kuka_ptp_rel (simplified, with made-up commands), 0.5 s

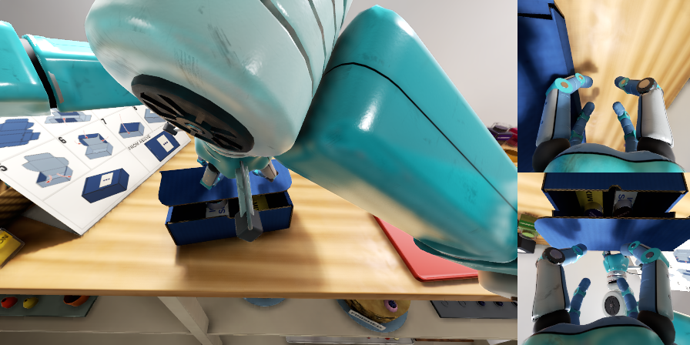R joints 32 5 -57 118 -12 -108 14, 399 -11 203, 72 3 -70, 46 73 50, 65, tips 0 -39 123, 40 0 123, 0 39 123, -39 0 123. L joints 65 5 -61 43 48 -71 -83, 581 36 76, 26 1 -97, 66 73 18, 46, tips 0 29 123, 30 0 123, 0 -29 123, -29 0 123. Torso joints 613. Base. Head -8 39. Camera 161 -12 358, 77 -11 -63, -14 -99 0

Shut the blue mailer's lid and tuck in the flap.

R: PTP_REL {A1 -1.04, A2 0.85, A3 -0.40, A4 -3.30, A5 -0.17, A6 4.46, A7 1.03}
L: PTP_REL {A1 -0.22, A2 0.33, A3 -0.08, A4 1.06, A5 -0.19, A6 -0.42, A7 0.56}
L: GRIP(48.8)
